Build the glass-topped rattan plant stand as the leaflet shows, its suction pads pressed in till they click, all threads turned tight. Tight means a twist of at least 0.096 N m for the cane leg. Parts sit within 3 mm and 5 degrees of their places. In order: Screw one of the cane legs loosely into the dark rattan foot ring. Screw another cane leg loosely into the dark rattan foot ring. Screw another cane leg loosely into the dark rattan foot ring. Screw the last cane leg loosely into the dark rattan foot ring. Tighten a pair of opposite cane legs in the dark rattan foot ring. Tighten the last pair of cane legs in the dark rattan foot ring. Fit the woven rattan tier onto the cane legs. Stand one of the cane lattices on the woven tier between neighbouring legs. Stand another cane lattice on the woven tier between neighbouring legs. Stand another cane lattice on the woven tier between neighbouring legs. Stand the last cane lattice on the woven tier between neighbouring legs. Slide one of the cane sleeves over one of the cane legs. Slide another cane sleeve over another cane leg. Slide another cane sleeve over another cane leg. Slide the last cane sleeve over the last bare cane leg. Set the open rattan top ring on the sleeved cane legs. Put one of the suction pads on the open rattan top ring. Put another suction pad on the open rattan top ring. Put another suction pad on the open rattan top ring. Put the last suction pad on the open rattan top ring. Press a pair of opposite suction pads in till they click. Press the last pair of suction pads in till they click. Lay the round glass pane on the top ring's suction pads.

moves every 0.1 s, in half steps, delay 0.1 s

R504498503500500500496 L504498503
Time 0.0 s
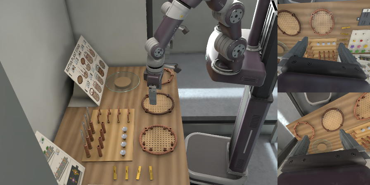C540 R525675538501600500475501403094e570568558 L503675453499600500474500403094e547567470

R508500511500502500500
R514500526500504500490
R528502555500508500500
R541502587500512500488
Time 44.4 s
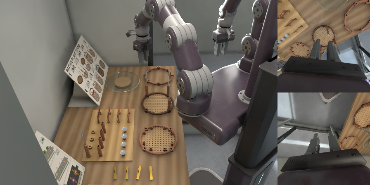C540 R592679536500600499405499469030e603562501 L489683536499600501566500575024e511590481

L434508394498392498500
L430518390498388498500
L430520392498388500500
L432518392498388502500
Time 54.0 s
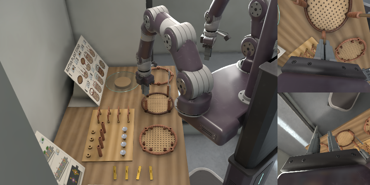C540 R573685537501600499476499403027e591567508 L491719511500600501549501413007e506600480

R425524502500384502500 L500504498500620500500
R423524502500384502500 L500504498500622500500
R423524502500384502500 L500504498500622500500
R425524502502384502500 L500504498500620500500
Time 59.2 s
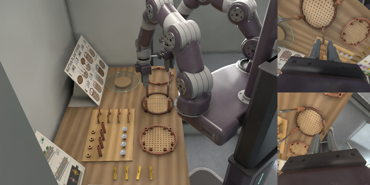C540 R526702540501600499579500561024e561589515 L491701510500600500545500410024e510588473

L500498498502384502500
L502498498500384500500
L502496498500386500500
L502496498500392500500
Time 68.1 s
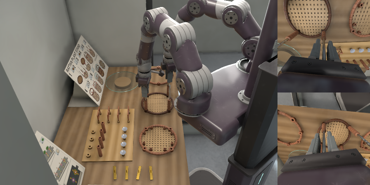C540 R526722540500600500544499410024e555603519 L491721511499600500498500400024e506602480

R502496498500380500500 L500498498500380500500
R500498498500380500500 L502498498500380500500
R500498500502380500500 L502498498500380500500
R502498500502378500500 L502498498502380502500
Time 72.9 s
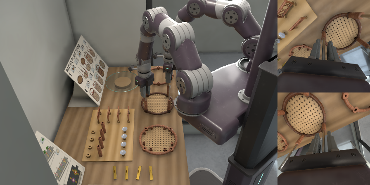C540 R527722540501600499535501594024e555604519 L491721511500600500574500567024e506602481

R500496500502484500500 L502498498500484502500
R500496500502456500500 L502498498500456502500
R500498498500426500500 L502498498502426500500
R502500498500400500500 L502498498502400500500
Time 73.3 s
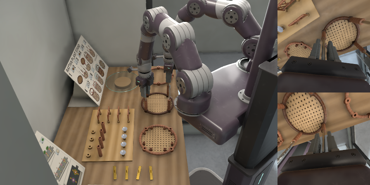C540 R526722540500600500515500599024e555604519 L491721511499600500559500581024e506602481

R502498498500386500500 L500498498500386500500
R502498498500380500500 L500500498500380500500
R502498498500378500500 L500500498500378500500
R500498498500380500500 L502498498500380500500
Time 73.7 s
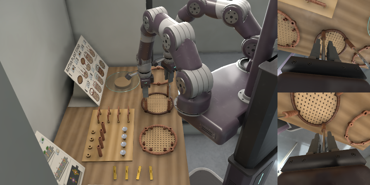C540 R527722540500600500438501579024e555604519 L491721511499600501482499598024e506602481

R500498498500380500500 L502498498500380500500
R502498498500382500500 L502498498500382500500
R502500500502380500500 L500498498500380500500
R502498500502380500500 L500498498500380500500
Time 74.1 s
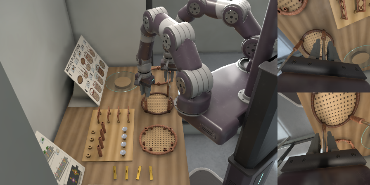C540 R526722540500600500400500493024e555604519 L491721511499600500409499540024e506602481

R500498498500378500500 L502498498500378500500
R502498498500380498500 L502498498500380500500
R502500498500392498500 L502498498500392502500
R502498498500410500500 L500500498502410502500
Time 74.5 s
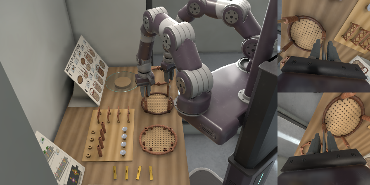C540 R527722540500600500432500427024e555604519 L491721511499600500406500467024e506602481

R500498498500438500476 L502500500502438500476
R500498498502470500500 L502498498500470498500
hold
hold
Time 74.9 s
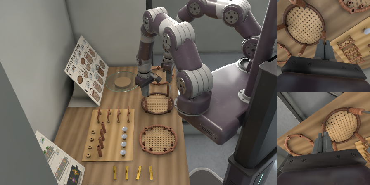C540 R526722540500600500464500407007e555604519 L491721510499600501425500434007e506602481

R502498500500518500500 L502498500500516500500
R502498500500544500500 L500498500500544500500
R500498500500574500500 L500498498500574500500
R500498498500600500500 L500498498500600502500
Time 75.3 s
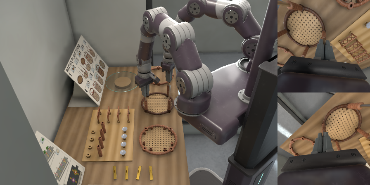C540 R526722540500600499445500416007e555604519 L491721511500600501413500451007e506602481

R502498498500614502500 L502498498498614502500
R502498498500618502500 L502498498498618502500
R502498498500620500500 L501498496500620500500
R502498498500620500500 L501498496498622500500
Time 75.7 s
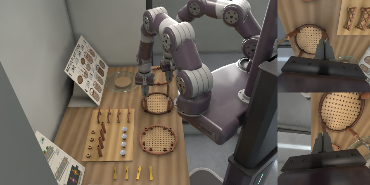C540 R526722540500600500402500482007e555604519 L491721511499600501404499530007e506602481

R502498498500622502500 L500498498498622502500
R502498500500620502500 L500498498500620502500
R502498500500620502500 L501498496500620502500
R502498500500620502500 L501498496500620500500
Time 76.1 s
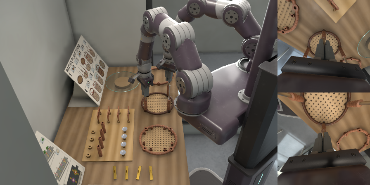C540 R526722540501600500423501563007e555604519 L491721511499600501461499592007e506602481

R500498500500622502500 L503498496500622500500
R500498498500620500500 L502498498500622500500
R500498498500610500500 L502498498500612500500
R500498500500594500500 L502498498500594500500
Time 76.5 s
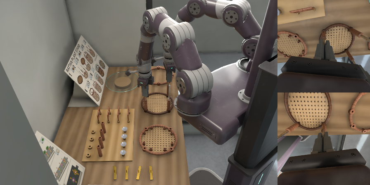C540 R526722540501600499506501600007e555604519 L491721511499600501552500585007e506602481

R502496500500564500527 L502496498500562500527
R502494500500530500500 L502494498500530500500
R502494498500500500500 L500494500500500500500
R502496498502476500500 L500496500500474500500
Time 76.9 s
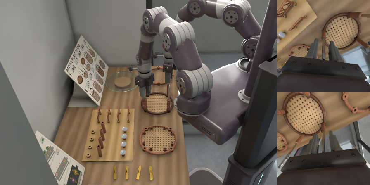C540 R526721540500600499533501594034e555603519 L491720511500600501573500568034e506601481

R502500498502446502500 L500498498502446502500
R500500498501416504500 L502500498503418505500
R501502496498408514500 L502502498504410513500
R502504498492422523500 L500502500504422525500
